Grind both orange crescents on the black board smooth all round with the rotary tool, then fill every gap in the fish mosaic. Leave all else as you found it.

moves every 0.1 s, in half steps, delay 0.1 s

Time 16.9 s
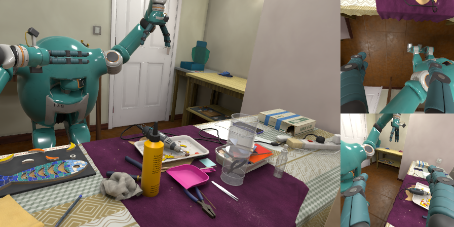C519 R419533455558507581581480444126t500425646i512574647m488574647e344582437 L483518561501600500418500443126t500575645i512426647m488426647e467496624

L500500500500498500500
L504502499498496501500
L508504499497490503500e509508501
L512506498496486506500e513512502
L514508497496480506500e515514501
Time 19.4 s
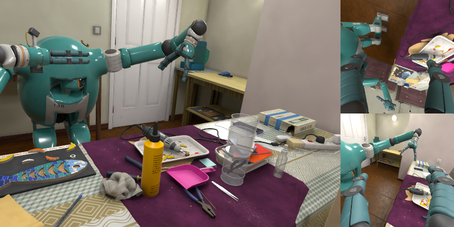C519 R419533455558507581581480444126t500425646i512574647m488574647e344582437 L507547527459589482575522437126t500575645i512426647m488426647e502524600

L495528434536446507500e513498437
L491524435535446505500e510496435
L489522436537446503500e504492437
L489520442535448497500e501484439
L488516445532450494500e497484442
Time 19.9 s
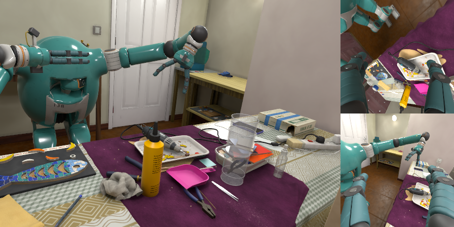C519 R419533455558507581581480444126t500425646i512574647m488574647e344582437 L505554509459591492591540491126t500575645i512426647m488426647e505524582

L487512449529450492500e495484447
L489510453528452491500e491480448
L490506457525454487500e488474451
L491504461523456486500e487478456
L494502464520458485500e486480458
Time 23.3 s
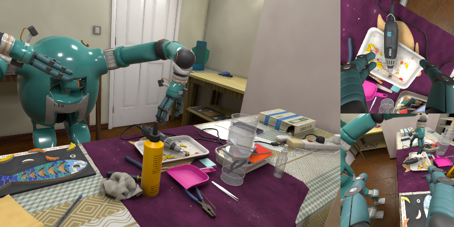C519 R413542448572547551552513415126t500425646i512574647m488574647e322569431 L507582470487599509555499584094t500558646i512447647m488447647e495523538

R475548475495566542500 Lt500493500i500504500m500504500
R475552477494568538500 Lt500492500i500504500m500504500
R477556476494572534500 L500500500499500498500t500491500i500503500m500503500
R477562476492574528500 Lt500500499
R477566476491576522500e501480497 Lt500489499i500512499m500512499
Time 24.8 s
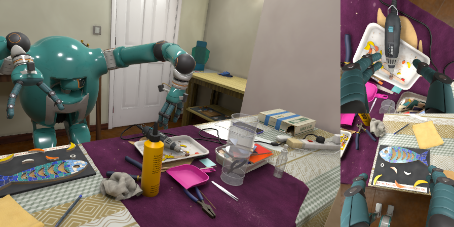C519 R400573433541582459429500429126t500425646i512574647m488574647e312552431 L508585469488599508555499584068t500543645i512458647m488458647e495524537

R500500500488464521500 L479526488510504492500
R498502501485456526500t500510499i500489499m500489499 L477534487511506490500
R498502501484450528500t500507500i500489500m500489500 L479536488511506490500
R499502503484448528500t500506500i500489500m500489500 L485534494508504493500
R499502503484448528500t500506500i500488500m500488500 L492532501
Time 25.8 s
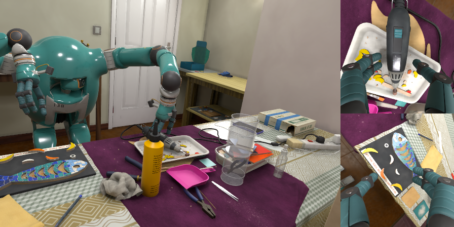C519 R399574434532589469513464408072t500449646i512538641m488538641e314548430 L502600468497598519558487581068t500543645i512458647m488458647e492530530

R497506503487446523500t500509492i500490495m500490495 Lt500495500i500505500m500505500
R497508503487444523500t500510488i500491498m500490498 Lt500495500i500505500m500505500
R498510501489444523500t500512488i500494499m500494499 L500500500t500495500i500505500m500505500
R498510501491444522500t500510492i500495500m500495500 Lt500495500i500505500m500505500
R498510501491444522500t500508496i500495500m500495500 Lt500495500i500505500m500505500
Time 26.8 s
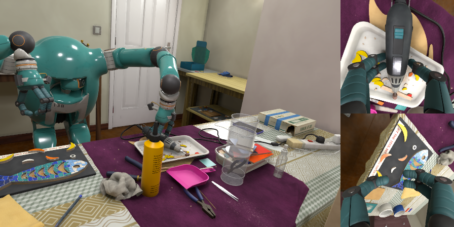C519 R398579435521596480594475478026t500476630i512519630m488519630e317547429 L502602468497598518558487581044t500531646i512469647m488470647e492530530

R498518501493442517500t500502499i500498500m500498500e502498499 Lt500488497i500510498m500510498
R498518501495442516500t500506497i500495498m500495498 Lt500475491i500519494m500519494
R498520501497442516500t500501500i500499500m500499500 Lt500467485i500527491m500526491
R499522503497440516500t500500501i500502501m500502501 Lt500468486
R499524503497440516500 Lt500468486i500527491m500527491
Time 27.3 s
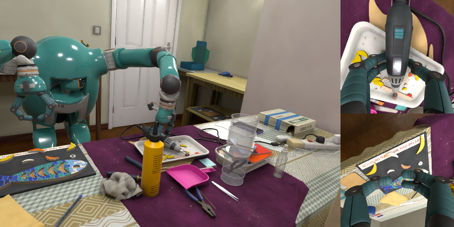C519 R397584435516598486595489531017t500482627i512515629m488515629e318548429 L502603468497598519558487581039t500528645i512471647m488472647e492531530

R499524503496440514500
R498524501498440513500
R496524501500442513500
R497526503500440513500
R499526503501440510500
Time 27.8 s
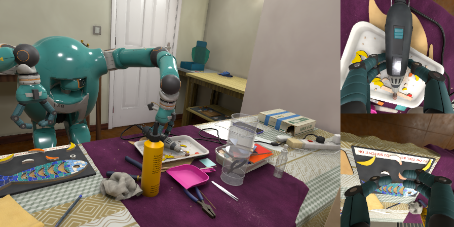C519 R396591436509599492564500576021t500480629i512518631m488518631e320551429 L502603468497598518558487581039t500527645i512471647m488472647e492531530

R498526501501440510500
R498528501501440510500
R499528503503440508500
R499528503503442508500
R498522501503452508500
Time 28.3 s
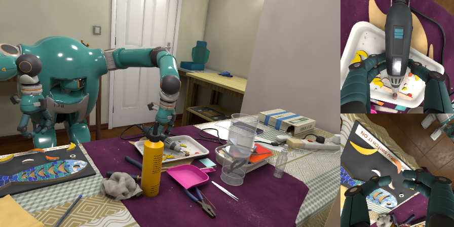C519 R396598437503600498514502599021t500480629i512518631m488518631e322554429 L502603468497598518558487581039t500527645i512471647m488472647e492531530

R498518501502466506500
R499520503501482502500
R500524500500494500500
R500526500
R500524500
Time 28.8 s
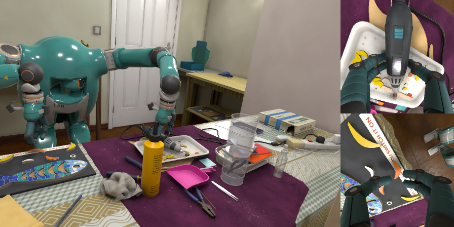C519 R395604437500600500486500599021t500480629i512518631m488518631e323557429 L502603468497598518558487581039t500527645i512471647m488472647e492531530

R500514500
R500504500
hold
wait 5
R500516500500498500500
R501530502500496500500e496506501
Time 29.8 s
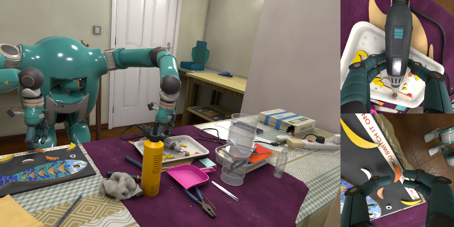C519 R395608437500600500487500599021t500480629i512518631m488518631e322559429 L502603468497598518558487581039t500527645i512471647m488472647e492531530

R501532502
R500522500
R498518501
R500514500
R500514500
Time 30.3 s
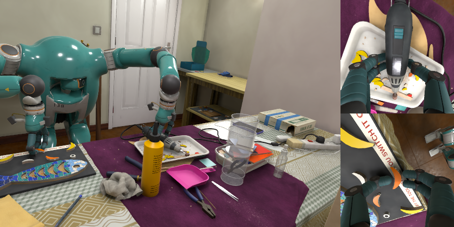C519 R395614437500600500485500599021t500480629i512518630m488518630e322560430 L502603468497598518558487581039t500527645i512471647m488472647e492531530

hold
L499498498
Rt500501502i500501502m500501502
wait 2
R498510501i500501502
R498504501
R498500501i500501502m500501502
R500496500t500500501
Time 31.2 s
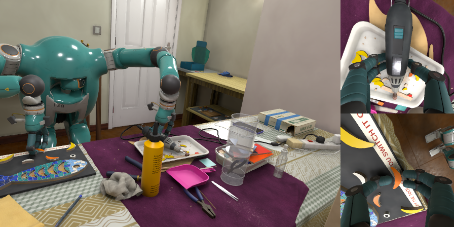C519 R395613437500600500485500599021t500481630i512519631m488519631e322560430 L501603468497598518558487581039t500527645i512471647m488472647e492531530

R500496500
hold
Rt500503499i500496499m500496499
Rt500505499i500493499m500493499
Rt500505499
Ri500494499m500494499
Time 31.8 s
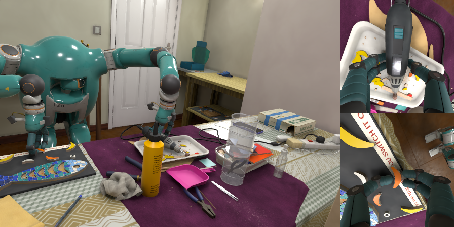C519 R395613437500600500485500599017t500483630i512516631m488516631e322560430 L501603468497598518558487581039t500527645i512471647m488472647e492531530

Rt500503500i500495500m500494500
Rt500503500i500495500m500495500
Rt500498500i500495500m500495500
Rt500500499i500499499m500499499
Rt500503498i500498498m500498498
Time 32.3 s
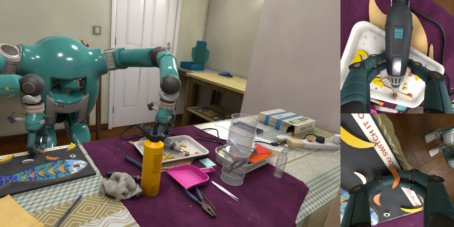C519 R395613437500600500485500599007t500485630i512509631m488509632e322560430 L501603468497598518558487581039t500527645i512471647m488472647e492531530

Ri500500498m500500498
Rt500505498i500498499m500497499
Ri500497499
hold
Rm500496498
hold
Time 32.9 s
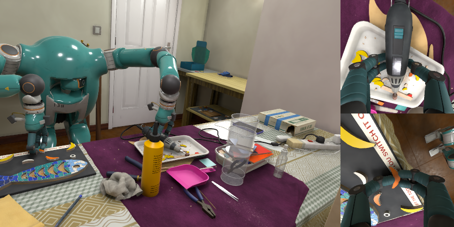C519 R395613437500600500485500599007t500487629i512510631m488510631e322560430 L501603468497598518558487581039t500527645i512471647m488472647e492531530

R498498501
R498494501
R500488500
R505480503
R520478508
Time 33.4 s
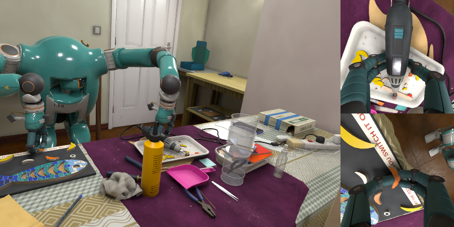C519 R395612437500600500485500599007t500487629i512510631m488510631e322560430 L501603468497598519558487581039t500527645i512471647m488472647e492531530

R550480523500504500500
R580484537500506500500
R597488544500508500500
R602492546500508500500
R600498547500508500500
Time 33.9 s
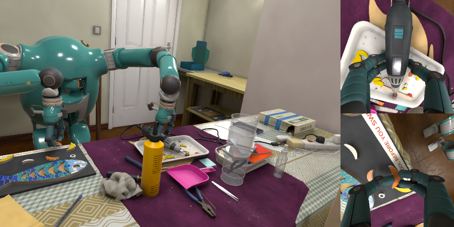C519 R411607444500600500489500599007t500487629i512510631m488510631e339560430 L501603468497598519558487581039t500527645i512471647m488472647e492531530

R602504546499508498500
R600512547499508498500
R592514541499508498500
R572514533498506501500
R547510522
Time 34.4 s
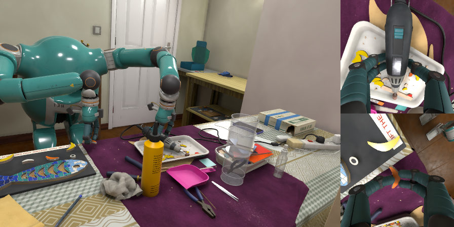C519 R438609456500600500496500600007t500487629i512510631m488510631e367562438 L501603468497598519558487581039t500527645i512471647m488472647e492531530

R523506511
hold
R497498499501500497500
R497498499
Rt500503499i500496497
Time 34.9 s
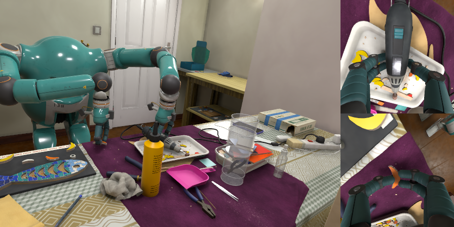C519 R444610459500600500498500600007t500487629i512510631m488510631e373562441 L501603468497598518558487581039t500527645i512471647m488472647e492531530

R501504502500502500500
R501516504500506500500
R499524504500508500500
R499520503
R500512500t500502499i500498499m500498499
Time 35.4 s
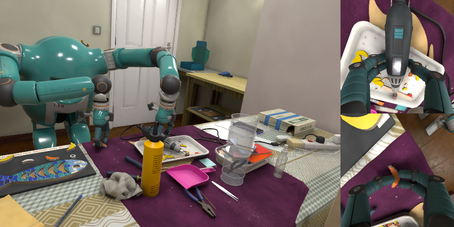C519 R444613459500600500501500600007t500486630i512510630m488509631e373564442 L501603468497598518558487581039t500527645i512471647m488472647e492531530

Rt500501500i500499500m500499500
R500502500t500499500i500501500m500501500
Rt500497500i500503500m500503500
Rt500496500i500504500m500504500
Rt500495500i500506500m500507500
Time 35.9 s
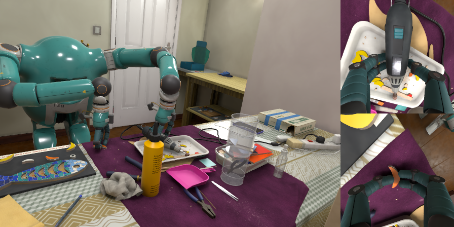C519 R444614460500600500502500600009t500485630i512511630m488510631e372565442 L501603468497598518558487581039t500527645i512471647m488472647e492531530

Rt500498500
Rt500500499
hold
hold
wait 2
R500492500e501488497
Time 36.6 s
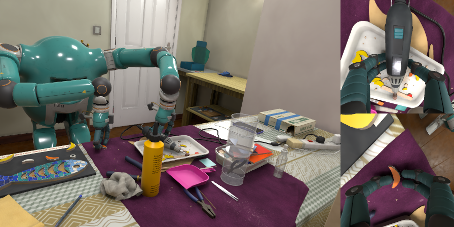C519 R444614460500600500502500600018t500482629i512516631m488517631e372565442 L501603468497598518558487581039t500527645i512471647m488472647e492531530

R497482497t500499500i500502500m500501499
R487474485
R472472472m500501500
R451472449
R433478432500502500500
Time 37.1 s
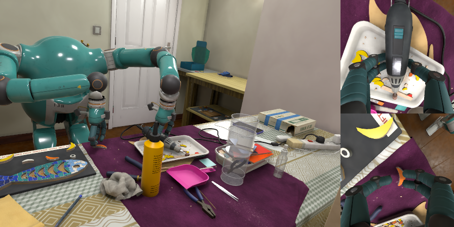C519 R440609455500600500502500600020t500481629i512518631m488518630e370561439 L501603468497598518558487581039t500527645i512471647m488472647e492531530

R423486422
R425492420
R425500420
R428504423
R439506438
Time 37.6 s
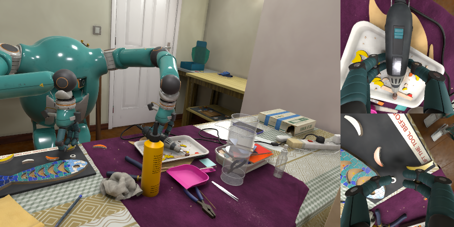C519 R420606434500600500503500600020t500481629i512518631m488518631e349560431 L501603468497598518558487581039t500527645i512471647m488472647e492531530

R458506455
R480504477
R494502494
hold
hold
R500512500
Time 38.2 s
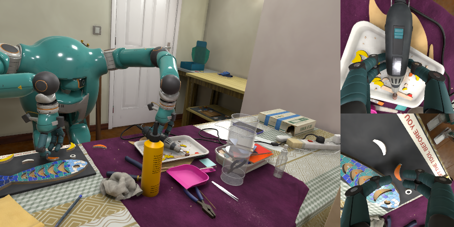C519 R412607426500600500503500600020t500481629i512518631m488518631e339559429 L501603468497598518558487581039t500527645i512471647m488472647e492531530

R498526501
R498528501500498500500
R498520501
R500510500
R500504500
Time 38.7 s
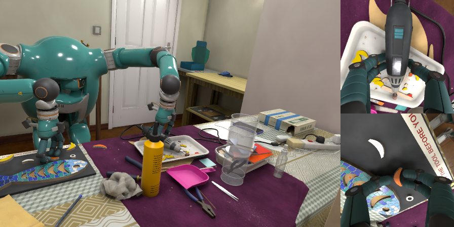C519 R412613426500600500502500600020t500481629i512518631m488518631e338562430 L501603468497598518558487581039t500527645i512471647m488472647e492531530

Rt500505500i500496500m500496500
Ri500495500m500495500
Rt500505500i500495500m500495500
Rt500504500i500495500m500495500
Rt500503500i500495500m500495500
Rt500498500i500499500m500499500 Lt500469487i500528490m500527490
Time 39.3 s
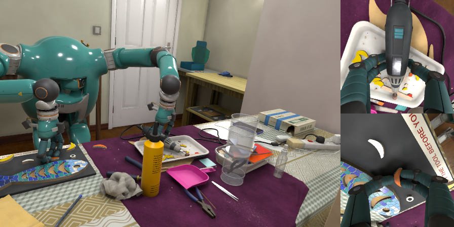C519 R412613426500600500502500600011t500485629i512514631m488513631e338562430 L501603468497598518558487581039t500527645i512471647m488472647e492531530

Rt500500499i500499499m500499499
Rt500502498i500498498m500498498
hold
Rt500503499i500498499m500497499
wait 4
R500494500
R500488500
R503482503500506500500
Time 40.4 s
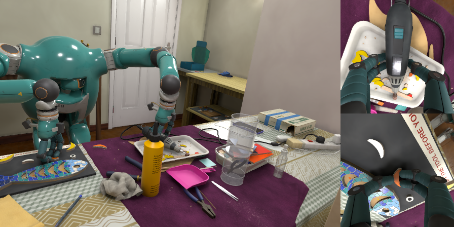C519 R412612426500600500502500600010t500486629i512512630m488512631e338562430 L501603468497598519558487581039t500528645i512471646m488472646e492531530

R507480508500516500500e508484497
R518482522500540500500
R530486534500566500500
R539488542502582499500
R540490544502586499500
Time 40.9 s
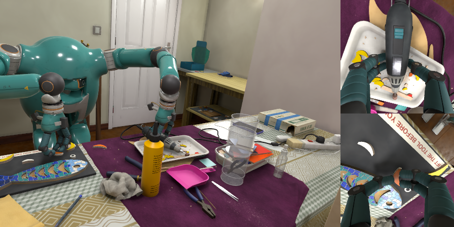C519 R416608430500600500530500595009t500486629i512512630m488511631e342560430 L501603468497598519558487581039t500528645i512471646m488472646e492531530

R540492544502586499500
R540494546499588498500e541494510
R540496544499588498500e539484508
R540496544501588497500e542490511
R540498544502586499500
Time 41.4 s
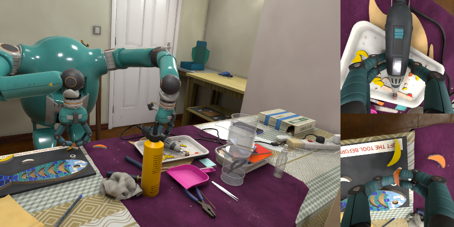C519 R427606442500600499590500544009t500486629i512512630m488511631e354560433 L501603468497598519558487581039t500528645i512471646m488472646e492531530

R540500544502588499500
R540502546501588497500e544494517
R540502546501588497500e541486516
R540504544501588497500e545496521
R538508544502588499500e544508525
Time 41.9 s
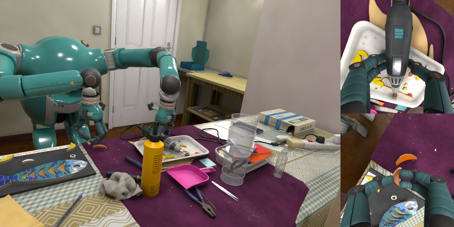C519 R438606454500600500594500466009t500486629i512512630m488511631e366559437 L501603468497598519558487581039t500528645i512471646m488472646e492531530

R540508544502588499500
R540508544501588497500
R540510544501588497500
R537512542499584498500
R531510536500570500500
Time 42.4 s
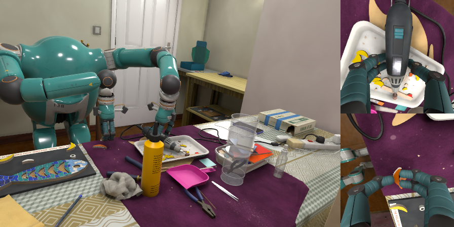C519 R448608466500600500541500409009t500486629i512512630m488511631e378562445 L501603468497598519558487581039t500528645i512471646m488472646e492531530

R523506526500552500500
R513502513499528498500
hold
hold
R498500501502500499500
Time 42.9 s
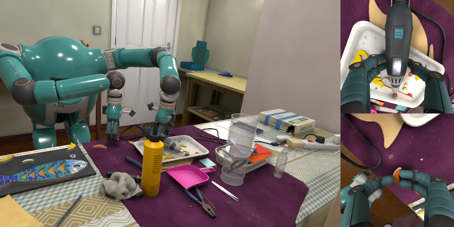C519 R454610471500600499502499400009t500486629i512512630m488511631e384564450 L501603468497598519558487581039t500528645i512471646m488472646e492531530

hold
R500502500
R499512498
R499522498
R500522500e500502500
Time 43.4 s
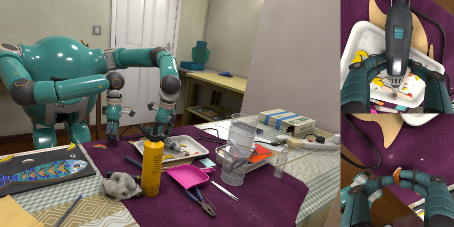C519 R454610471500600500502500400009t500486629i512512630m488511631e383565450 L501603468497598519558487581039t500528645i512471646m488472646e492531530

R502514499e504498501
R500506500t500501500i500499500m500499500
R500504500500498500500t500499500i500501500m500501500
Rt500497500i500502500m500502500
Rt500496501i500504500m500504500
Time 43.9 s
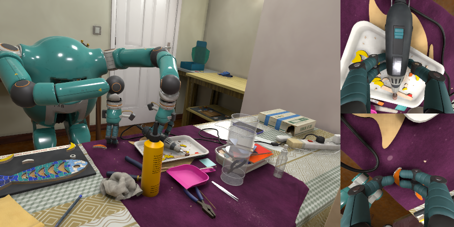C519 R454614471500600500502500400010t500486629i512512631m488512631e383565450 L501603468497598519558487581039t500528645i512471646m488472646e492531530

Rt500497500
Rt500499500m500504500
Rm500502500
hold
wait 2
R498494501 L500488500
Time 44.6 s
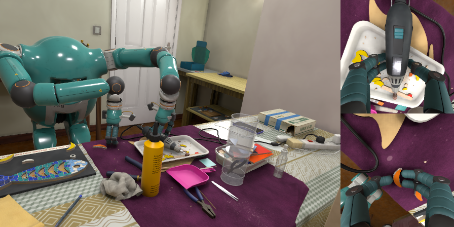C519 R454614471500600500503500400017t500482629i512516631m488516631e383566450 L501603468497598518558487581039t500528645i512471646m488472646e492531530

R498488501 L501478502
R500480500 L503466509
R500474500 L507464527
R498472501 L521470565
R498472501t500496501i500504500m500504500 L533482601501498502500
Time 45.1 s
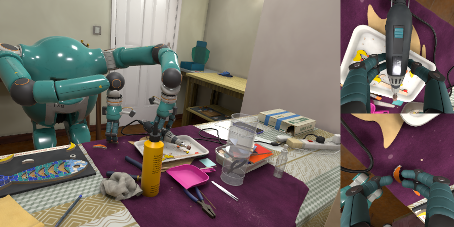C519 R454610471500600500503500400017t500482629i512516631m488516631e384564450 L503597472497598518558487581039t500528645i512471646m488472646e494527533

R495468497499502496500t500488501i500512500m500512500 L541488617500496506500e542476614
R489462493499502490500t500483504i500520506m500520506 L544486618499492511500e533482613
R479456488499502484500t500481511i500524515m500524515 L544480612497486516500e526492609
R473450484499502477500t500473515i500527514m500526514 L545474609494482521500e520500609
R471448482499502473500t500472511i500523508m500523508 L533462592494478527500e511502589
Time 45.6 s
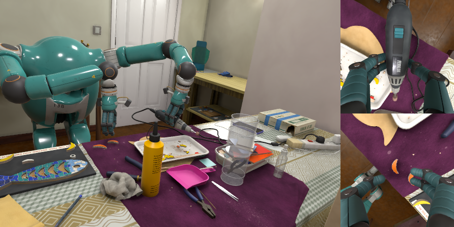C519 R451600469510600499501499400059t500463637i512539641m488539642e380561446 L514593502487598515552493585039t500528645i512471646m488472646e504522562

R471448482499502473500t500471505i500525503m500525503 L522448573494472534500e503500566
R470448480499502473500t500478502i500523501m500523501 L506432549492466539500
R470448480499502473500t500485500 L494422532489464544500
R470448480499502473500m500507499 L485410518488460546500
R470448480499502473500 L478406509489458548500
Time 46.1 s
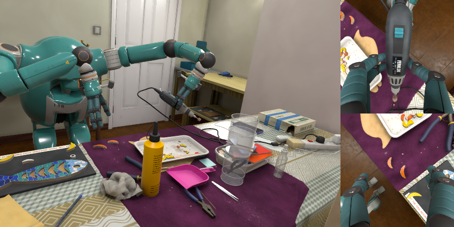C519 R444585464535594497498497400126t500426646i512573647m488573647e364560436 L516577517452588499523514596039t500528645i512471646m488472646e505523581

R470450480499504473500 L475404506487458551500
R468450481499504473500 L472406505487458551500
R468450479499502471500 L468412500489458550500
R470450478499502471500 L461418492489458548500
R470452478501502470500 L453430478488462546500
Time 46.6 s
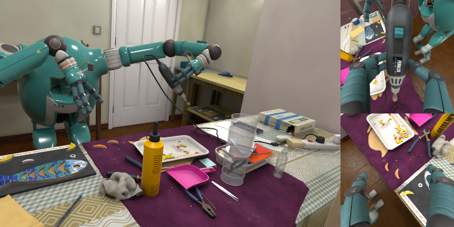C519 R436571458558581495495497400126t500425646i512574647m488574646e347561431 L508552517425557466475524594039t500528645i512471646m488472646e503523593

R470452480501502470500e432504493 L449444468489466542500
R473462484499500477500 L454464463492474532500
R481472487499500484500 L461482465495480523500
R485480488499500485500 L465492465495484516500
R486480490499502485500 L465492465494486515500
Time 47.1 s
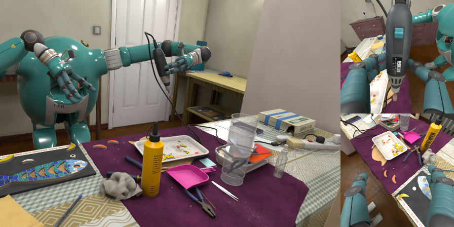C519 R430561454574567494493498400126t500425646i512574647m488574646e332562429 L496541509424531443446518582039t500528645i512471646m488472646e500525605

R484478491501502485500 L462492462495488516500
R484476491501500485500 L460496461495488516500
R484478489499500485500 L458498457497486516500
R484478489499502485500 L456496458496486514500
R484476489501502485500 L447496448495484516500
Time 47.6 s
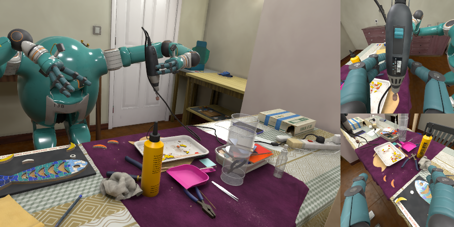C519 R426555451583556493492499400126t500425646i512574647m488574646e324565430 L485540498428518433434512574039t500528645i512471646m488472646e499525607

R484476489501500483500 L432500430493478523500e503492482
R496482495500500487500 L427514419491476524500e508486468
R518492509500500494500 L429528420492474520500e513486449
R540498520499502498500 L442552429496474514500e516498442
R552494525500504500500 L457570441498476507500
